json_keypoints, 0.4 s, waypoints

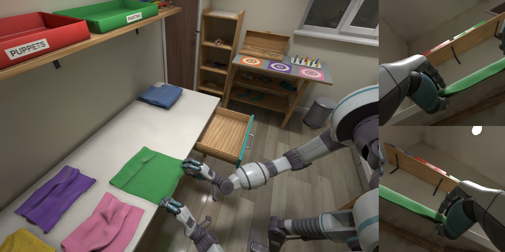R 685 -57 790, 98 11 -16, 17 -2 99, 29, tips 21 34 153, 30 82 155, 6 84 155. L 685 166 791, 98 -11 -18, -18 -1 -98, 27, tips 21 -33 153, 30 -80 155, 6 -81 155. Base. Camera 462 468 1649, 27 -68 -68, -91 -40 4
{"right": {"points": [567.0, -69.8, 809.5, 680.6, -56.7, 765.7, 688.8, -57.6, 813.9], "thumb": [21.5, 33.6, 153.0], "index": [29.8, 82.3, 154.6], "middle": [6.0, 83.6, 155.0]}, "left": {"points": [567.9, 179.8, 812.1, 681.0, 166.1, 767.7, 689.4, 166.4, 814.3], "thumb": [21.5, -32.8, 153.0], "index": [29.7, -79.8, 155.0], "middle": [5.8, -81.3, 155.0]}, "base": [0.0, 0.0, 0.000]}

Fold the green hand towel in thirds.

{"right": {"points": [566.3, -69.4, 814.9, 681.2, -56.4, 778.6, 686.8, -57.1, 811.9], "thumb": [21.5, 41.1, 153.3], "index": [29.8, 74.3, 154.6], "middle": [6.0, 74.6, 154.7]}, "left": {"points": [566.4, 179.5, 817.8, 680.9, 165.9, 780.9, 686.7, 166.1, 812.7], "thumb": [21.4, -40.8, 153.4], "index": [29.7, -71.6, 154.9], "middle": [5.8, -71.9, 155.0]}}
